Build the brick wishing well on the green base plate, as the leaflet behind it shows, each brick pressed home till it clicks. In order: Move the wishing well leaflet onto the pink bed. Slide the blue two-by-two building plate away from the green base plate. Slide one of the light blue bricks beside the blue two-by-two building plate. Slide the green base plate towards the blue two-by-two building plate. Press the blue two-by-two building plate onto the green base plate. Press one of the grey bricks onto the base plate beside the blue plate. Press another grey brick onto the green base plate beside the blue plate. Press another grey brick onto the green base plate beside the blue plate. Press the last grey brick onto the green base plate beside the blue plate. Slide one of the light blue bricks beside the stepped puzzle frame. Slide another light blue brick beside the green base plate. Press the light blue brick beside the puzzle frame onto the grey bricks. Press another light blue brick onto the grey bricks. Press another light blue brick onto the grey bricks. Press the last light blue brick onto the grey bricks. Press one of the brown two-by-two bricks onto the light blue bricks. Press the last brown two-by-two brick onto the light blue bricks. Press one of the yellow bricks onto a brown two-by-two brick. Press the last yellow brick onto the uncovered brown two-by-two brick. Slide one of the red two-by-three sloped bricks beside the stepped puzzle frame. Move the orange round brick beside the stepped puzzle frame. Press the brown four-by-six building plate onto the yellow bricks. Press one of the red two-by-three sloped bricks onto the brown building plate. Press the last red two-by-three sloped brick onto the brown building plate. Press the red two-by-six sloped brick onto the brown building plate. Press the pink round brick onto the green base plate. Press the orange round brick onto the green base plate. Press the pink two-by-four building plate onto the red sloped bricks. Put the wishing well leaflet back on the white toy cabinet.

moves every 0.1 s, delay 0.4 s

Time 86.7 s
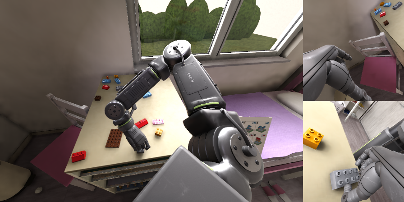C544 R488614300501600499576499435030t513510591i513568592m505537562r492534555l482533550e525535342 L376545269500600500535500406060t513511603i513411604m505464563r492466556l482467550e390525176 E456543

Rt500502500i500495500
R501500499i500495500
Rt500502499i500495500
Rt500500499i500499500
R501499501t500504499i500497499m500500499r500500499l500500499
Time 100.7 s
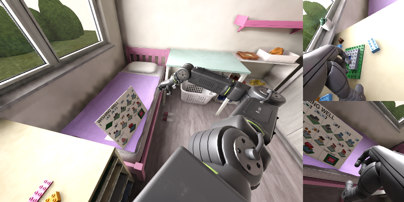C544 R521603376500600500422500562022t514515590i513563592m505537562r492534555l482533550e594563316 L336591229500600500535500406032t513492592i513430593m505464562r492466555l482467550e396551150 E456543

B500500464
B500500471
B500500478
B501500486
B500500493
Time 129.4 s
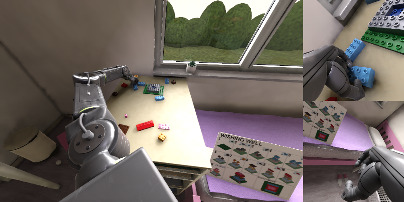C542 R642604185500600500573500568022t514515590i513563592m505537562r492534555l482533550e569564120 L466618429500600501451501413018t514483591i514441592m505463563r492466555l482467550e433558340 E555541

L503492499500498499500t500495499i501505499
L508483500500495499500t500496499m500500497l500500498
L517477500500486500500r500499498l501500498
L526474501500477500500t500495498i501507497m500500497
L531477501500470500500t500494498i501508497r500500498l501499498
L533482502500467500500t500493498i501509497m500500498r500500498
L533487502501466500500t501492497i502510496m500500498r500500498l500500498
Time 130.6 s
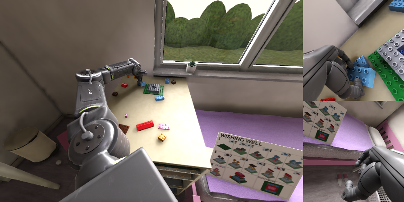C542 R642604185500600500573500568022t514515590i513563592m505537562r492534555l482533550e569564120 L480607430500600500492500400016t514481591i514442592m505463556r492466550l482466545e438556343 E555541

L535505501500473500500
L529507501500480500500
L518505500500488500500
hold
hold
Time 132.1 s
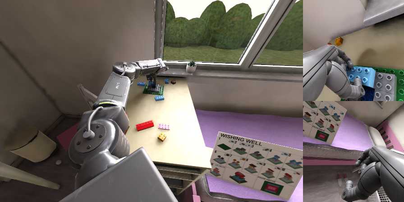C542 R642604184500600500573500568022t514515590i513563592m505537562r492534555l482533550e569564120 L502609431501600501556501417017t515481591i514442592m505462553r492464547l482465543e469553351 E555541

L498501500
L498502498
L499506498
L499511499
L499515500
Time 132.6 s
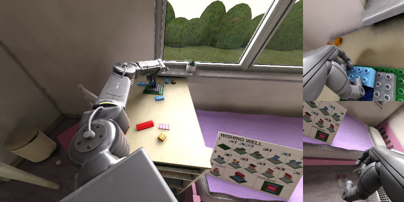C542 R642604185500600500573500568022t514515590i513563592m505537562r492534555l482533550e569564120 L502610432502600502556500417017t515481591i514442592m505462553r492464547l482465543e469553351 E555541

L499518500
L499517501
L499514501499500500500
L499508501
L499503501
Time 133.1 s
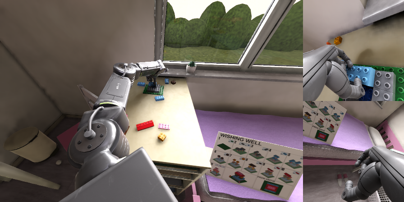C542 R642604185500600500573500568022t514515590i513563592m505537562r492534555l482533550e569564121 L502611432502600502556501417017t515481591i514442591m505462553r492464547l482465543e469554352 E555541

L499500501
L499498500
hold
hold
hold
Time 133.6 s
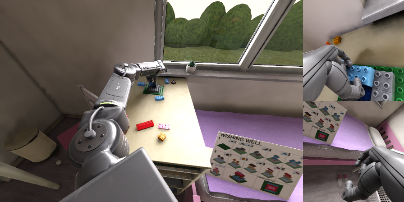C542 R642604185500600500573500568022t514515590i513563592m505537562r492534555l482533550e569564121 L502612432502600502556501417017t514481590i514441590m505462553r492464547l482465543e470554352 E555541

L499499499t500495498i501505498
L499497499t500500499i500500499
L501492494500502500500t500501500i500499500
L503487488500505500500t500502500i500498500e486490498
L507485475500513500500t499504500i499495500m500500501r500501501l500500501
L510488465500522500500t499508500i499490500m500501504r500501504l501502502
L512493459500529500500t499509501i499490501m500502506r500501503l500501504
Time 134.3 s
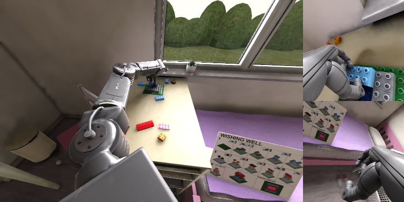C542 R642604184500600500573500568022t514515590i513563592m505537562r492534555l482533550e569564120 L502611431502600501556500417017t514481591i514442591m505462553r492464547l482465543e469554351 E555541

L512496459500533500500t499506501i499493501m500501506l500501503
L512499461499534501500m500500505r500502503
L511501463499534501500l500500501
L511503464500534501500r500501503l500500501
L511505464500534500500m500500501r500499503l500500503
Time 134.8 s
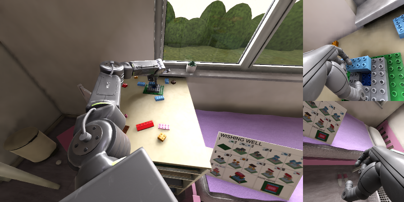C542 R642604184500600500573500568022t514515590i513563592m505537562r492534555l482533550e569564120 L505606421502600502536501407029t513489591i513433592m505463557r492465550l482467545e456551349 E555541

L511509463500534500500
L511513462500532500500
L510516466500527500500
L508516473499520500500
L505512484499512500500
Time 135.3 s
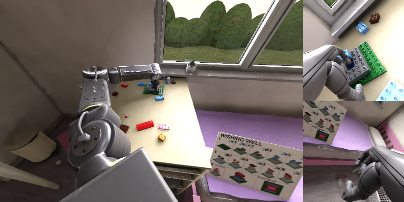C542 R642604185500600500573500568022t514515590i513563592m505537562r492534555l482533550e569564120 L511607405501600501487501401033t513492592i513430592m505463562r492467554l482467548e441554344 E555541

hold
hold
L499500499
hold
L499500500t500497499i500503499
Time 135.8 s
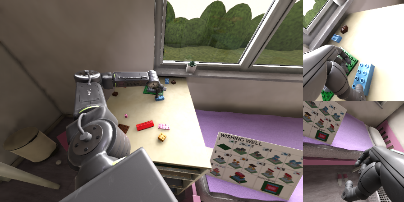C542 R642604185500600500573500568022t514515590i513563592m505537562r492534555l482533550e569564120 L515613392500600501452501412033t513492592i513430592m505463562r492466556l482467550e435557341 E555541

L498505501500502500500t501495499i501505499
L498510503500504500500
L498511502t501496499i501505500
L499509501t500495499i500505500
L499505500t500496500i500505500
L500503500i500505500
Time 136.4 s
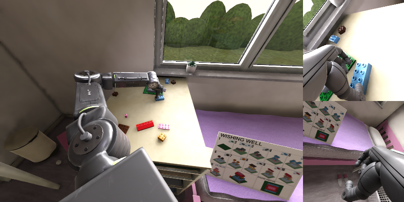C542 R642604185500600500573500568022t514515590i513563592m505537562r492534555l482533550e569564120 L515614392501600501451501413030t513490591i513431592m505463562r492466556l482467550e435557341 E555541

Li500505500
Lt501498500i501505500
L499500499i500501500
Lt500498499i500502499r500500499
Lt500497499i501504499m500500498r500500498l501500498
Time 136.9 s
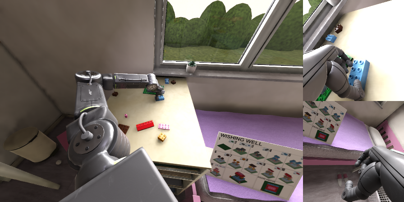C542 R642604185500600500573500568022t514515590i513563592m505537562r492534555l482533550e569564120 L515618393501600501448501415019t513483591i514440591m505463562r492466556l482467550e435557341 E555541

L499499500t500496499i501506498m500500497
L498491502500502500500r499500497
L497483506500504500500m500500497l500500498
L494474518500511500500
L490470530500518500500t500495498i501506498m500500498r500499498
L486476542500524500500i501507498m500500498l500499498
L484485547500526500500t500494497m500500498r500499498
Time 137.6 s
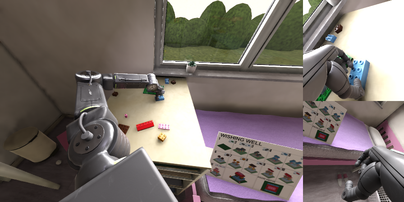C542 R642604185500600500573500568022t514515590i513563592m505537562r492534555l482533550e569564120 L515617393500600501448501415016t514482591i514442591m505463560r492466553l482467548e435557341 E555541

L486495543501522499500t500493498i501509497m500500498r500499498
L489502533501516499500
L493503519t500493497i502510495m500499498r500499498l500499498
hold
L499500502501501500500
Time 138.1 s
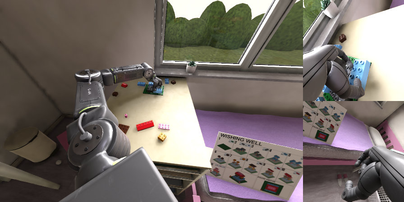C542 R642604185500600500573500568022t514515590i513563592m505537562r492534555l482533550e569564120 L511608406500600499427500431016t514481591i514442592m505463556r492465550l482466545e437556342 E555541

hold
hold
L499501499500499499500
L499503498500499498500
L499504498
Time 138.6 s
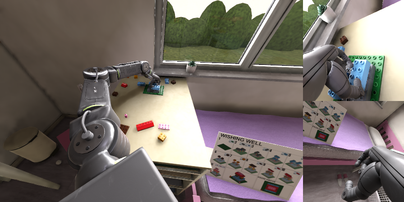C542 R642604184500600500573500568022t514515590i513563592m505537562r492534555l482533550e569564120 L508608415501600500418501442016t514481591i514442592m505462554r492464548l482465543e442555345 E555541

L500503498
L501502499
L501501499
L500501500
L498501501
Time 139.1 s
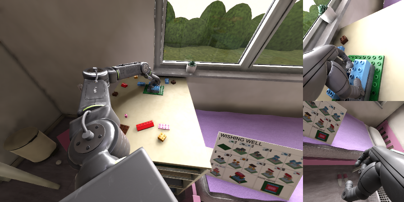C542 R642604184500600500573500568022t514515590i513563592m505537562r492534555l482533550e569564120 L508610415503600500419502442016t514481591i514442592m505462554r492464548l482465543e442555344 E555541

L498501499
L498502498
L498506498
L499510499
L499515500
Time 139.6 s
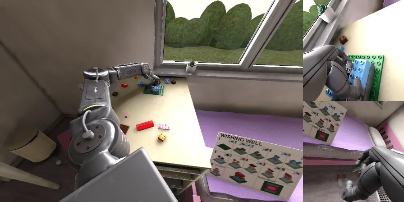C542 R642604185500600500573500568022t514515590i513563592m505537562r492534555l482533550e569564120 L508610415503600500419502442016t514481591i514442592m505462554r492464548l482465543e442555345 E555541

L499518500
L499516501499500500500
hold
L500508501
L500503501
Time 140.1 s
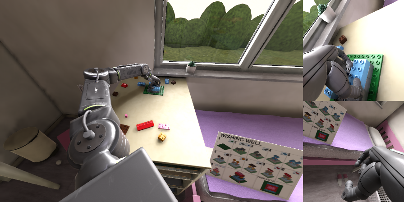C542 R642604185500600500573500568022t514515590i513563592m505537562r492534555l482533550e569564121 L508612415503600501419503442016t514481590i514441590m505462554r492464548l482465543e443556346 E555541

L500500501
L499498500
hold
hold
hold
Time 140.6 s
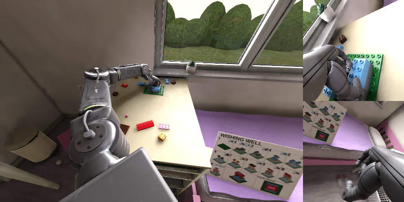C542 R642604185500600500573500568022t514515590i513563592m505537562r492534555l482533550e569564121 L508612415503600500419503441016t514481589i514441590m505462554r492464548l482465543e443556346 E555541

L499498499t500494499i501508498m500500499r500500499
L500496500t500498499i500503499
L503492502500499500500t500501500i500499500m500500501r500500501
L509487505500497501500t500502499i500498499m500500501r500500501
L519486511500490504500t500503500i500497500
L529488516500482506500t500503500i500496500m500501504r500502502l501502502
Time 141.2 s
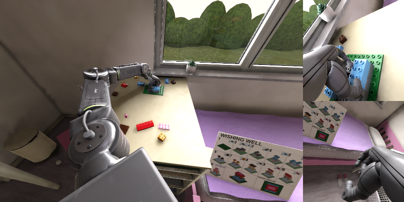C542 R642604185500600500573500568022t514515590i513563592m505537562r492534555l482533550e569564120 L508611414503600500419502442016t514481591i514442592m505462553r492464547l482465543e442556345 E555541

L534493520499475508500m500501506r500501503l500501502
L535496521499471509500m500501506l500501504
L535500522498470510500m500500504r500501505e568490510
L534502521498472510500r500501504e578494507
L530504519498477508500m500500502r500501504l500500501
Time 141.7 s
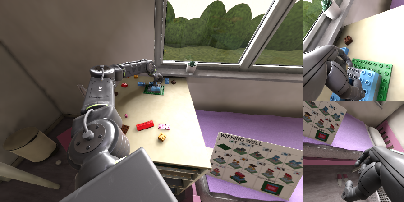C542 R642604185500600500573500568022t514515590i513563592m505537562r492534555l482533550e569564120 L513607418499600499425499434020t514484590i514439591m505463555r492465549l482465543e449554347 E555541

L524506514499483505500l500500501
L515505508499490503500r500500501l500500501
Ll501501502
Ll501501502
L499500499501500500500
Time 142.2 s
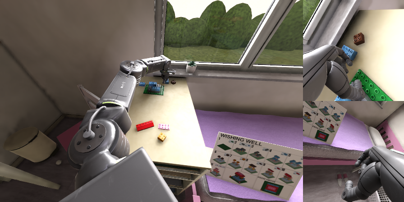C542 R642604184500600500573500568022t514515590i513563592m505537562r492534555l482533550e569564120 L527607427487599492458488410022t514485590i514437591m505463562r492466555l482466547e477552351 E555541

L499500499
hold
hold
Li499499500
Lt510494503i499493503m500500505r500500501
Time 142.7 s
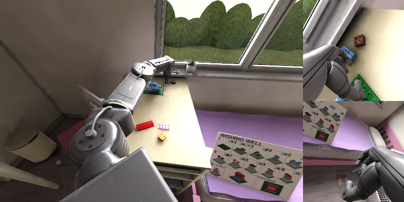C542 R642604184500600500573500568022t514515590i513563592m505537562r492534555l482533550e569564120 L531609429486598490466486407021t514485590i514437591m505464563r492467556l482467550e488554350 E555541

Lt531478501i500476507m499491526r500501512l500501503
Lt541461491i504456499m498455542r497480539l497494524
Lt532449478i507457490m499418524r494437540l489465537
Lt506448470i507469484m500418495r494413510l482436521
Lt492464477i506487491l486437497
Lt491482487i503495496r499469482l496465487
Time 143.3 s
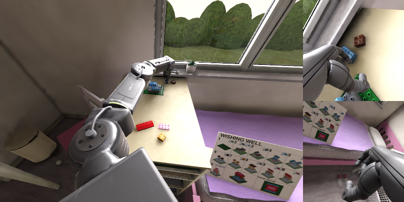C542 R642604184500600500573500568022t514515590i513563592m505537562r492534555l482533550e569564120 L531609429486599491466486407019t534473594i513421598m504461580r492468564l483468552e487554350 E555541

Lt493493496i502497498m500496495r500492493l500487490
L499501499t495497499i501498498r500497497l501495496
L499508499t496499501m500499499l501497497
L500516500i500499498r500499499
L500520500i500498497
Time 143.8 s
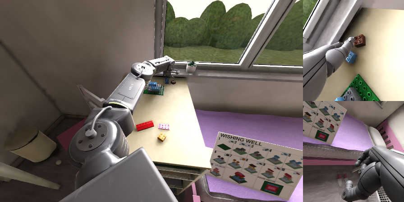C542 R642604184500600500573500568022t514515590i513563592m505537562r492534555l482533550e569564120 L531609429486599491466486407025t552415563i522382584m504373587r485381584l466402576e487554350 E555541

L500520500i500498497l500501500
L500514499l499498497
L499506497
L499501490
L498500480
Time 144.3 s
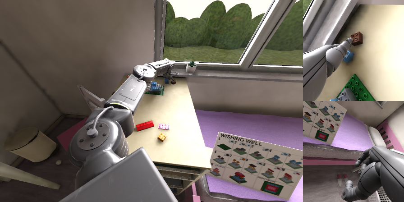C542 R642604184500600500573500568022t514515590i513563592m505537562r492534555l482533550e569564120 L531614429485598491466486407024t547413563i522381584m504371585r485378581l467399574e489556349 E555541

L498501470m501501501
L498500463e462483503
L498500460m501502503
L498500460m501503504
L498500460m501503503
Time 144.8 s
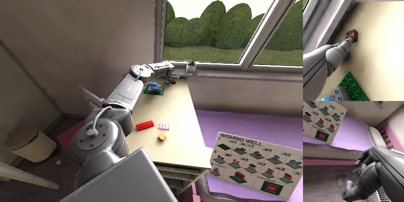C542 R642604184500600500573500568022t514515590i513563592m505537562r492534555l482533550e568564120 L532617426486599491466487407025t547413563i522382584m503369583r485378581l467399574e485556350 E555541

L499499461l500501501
L499500461l500498498
L498500461m500504504
L498500461
L498500461l500500499
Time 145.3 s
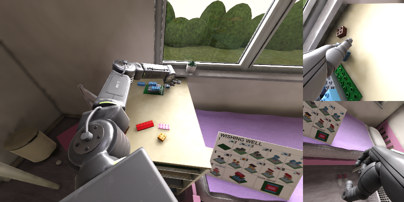C542 R642604184500600500573500568022t514515590i513563592m505537562r492534555l482533550e569564120 L531616411486599492466488407025t547413563i522382584m504369584r485378581l467398574e469551351 E555541

L499500461m501504504l500500499
L499500462e491497498
L499500464m501504505l500499499
L498500469
L499498479
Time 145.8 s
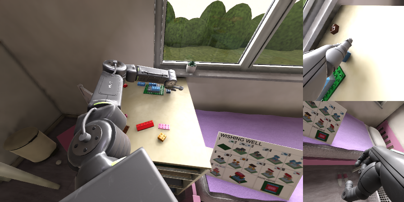C542 R642604185500600500573500568022t514515590i513563592m505537562r492534555l482533550e569564120 L531616392486599492466488407024t547413563i522381584m503371585r485378581l467397572e460550350 E555541

L499496490m501503503
L499490497
L499484500m501501501
L499479500m500499499
L499478500m499497498
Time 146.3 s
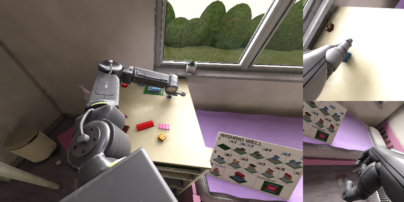C542 R642604185500600500573500568022t514515590i513563592m505537562r492534555l482533550e569564120 L531616380486599492466488407024t547413563i522381584m504372587r485378581l467397571e456550349 E555541

L499485499m499498498
hold
L500497500m500500499
hold
hold
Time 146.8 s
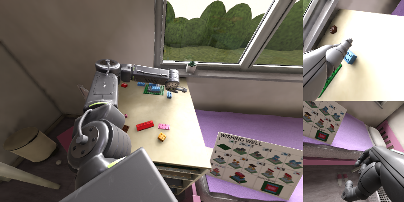C542 R642604185500600500573500568022t514515590i513563592m505537562r492534555l482533550e569564120 L531610379486599491466487407024t547413563i522381584m504372587r485378581l467397571e455549349 E555541

Li500501500
Lt509506503i498504504m500506506r500501502
Lt519527517i495513511m499538520r501519514l500507507
Lt512552532i493521515m500576507r503562516l504533516
Lt483572538i493522513m502580475r506583486l512562503
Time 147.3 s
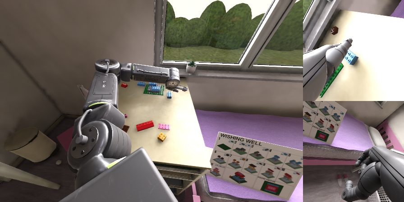C542 R642604185500600500573500568022t514515590i513563592m505537562r492534555l482533550e569564120 L531608379486599491466486407024t547413563i522381583m504372586r485378581l467397571e455548349 E555541

Lt451573526m502551458r505564461l514561474
Li498508503l506536465
Lt471526499l505509475
Lt489510497r500501494l504500493
Lr500500496l502500497
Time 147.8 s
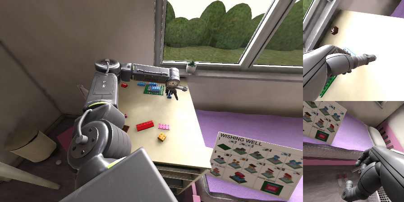C542 R642604184500600500573500568022t514515590i513563592m505537562r492534555l482533550e569564120 L531608379486599491466486407029t553473600i514406602m504456584r490454587l477446584e455548349 E555541

Lt498502499r500499497l501500498
Lr500500499
Lt499500500r500499499
hold
hold
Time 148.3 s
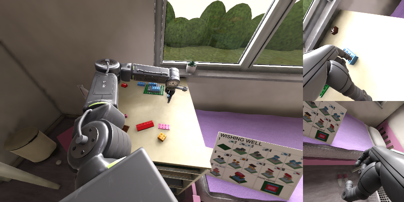C542 R642604184500600500573500568022t514515590i513563592m505537562r492534555l482533550e569564120 L531608379486599491466486407060t514510603i513411604m505463563r491467558l482468552e455548349 E555541

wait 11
L500496508500504499500t500495501i500505501
L502494519501508498500t500490499i499512497
L503494531502517495500t500486494i500517489
L504499539503525492500t500486489i500512490
L504506543504531490500t500491497i500501501m500500499l500500499
L504512542504531489500t500500498i500499498l501500500
L502518535504526490500t500500497i500500498
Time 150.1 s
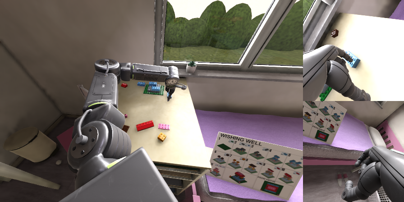C542 R642604185500600500573500568022t514515590i513563592m505537562r492534555l482533550e569564120 L531607383486599492461487409048t513503603i512421603m505463563r491466556l482467550e454549349 E555541

L501520526503519492500t500497497i500505497r500500499l500500499
L500514515502511495500t500501498i500500498r500501500l500499500
L500507507t500501501i500500499l500499500
Lt500497500i500503499m500500499r500500499l500500499
Lt500500499i500499500m501500500r500499500l500501500
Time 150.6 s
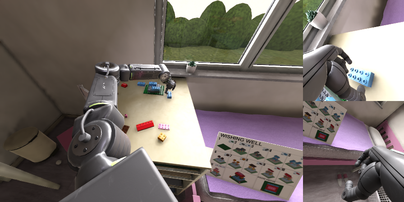C542 R642604184500600500573500568022t514515590i513563592m505537562r492534555l482533550e569564120 L534611400498600499427498432034t513493595i513429595m505463562r491466555l483467550e453551348 E555541

Lt500497500i500503500r500499499
Lt500494500i501506499m500500497r500500498l500500498
Lt500492499i501509498m500500497l501500498
L499499499r500500498l501499498
Lt500506499i499494499m500500503r500500502l500500502
Lt500508498i499491500r500500502l500500502
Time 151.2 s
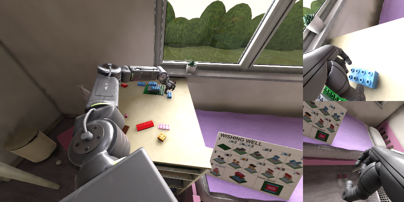C542 R642604184500600500573500568022t514515590i513563592m505537562r492534555l482533550e569564120 L534614403501600500422501437032t513491594i513431594m506463562r492466555l482468550e454553349 E555541

L500499499
Lr500500501l500500501
hold
L499500499t500497499i500502499
L499504499501501500500t501495499i501505499
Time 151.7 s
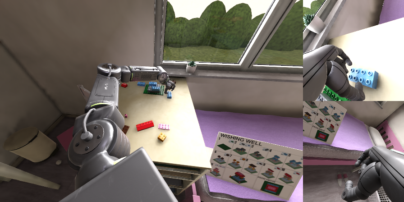C542 R642604184500600500573500568022t514515590i513563592m505537562r492534555l482533550e569564120 L534614403501600500422501437029t513489593i513433592m505463562r492466554l482467549e454553349 E555541

L499509499
L499510499t500496499i500505500e505499501
L499508499t500495499i500505500
L499505499t500496500i500505500
L499503499i500505500
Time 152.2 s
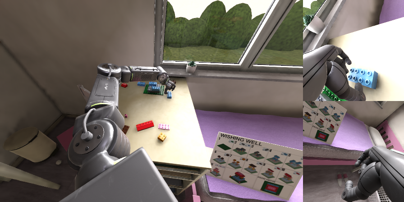C542 R642604184500600500573500568022t514515590i513563592m505537562r492534555l482533550e569564120 L534615402501600501422501438028t513489591i513433591m505463562r492466555l482467550e454553349 E555541

Li501505500
Lt500499500i500505500
Lt501497500i501505500
Lt500500499i500501500
Lt500496499i500503499m500500499r500500499l501500499
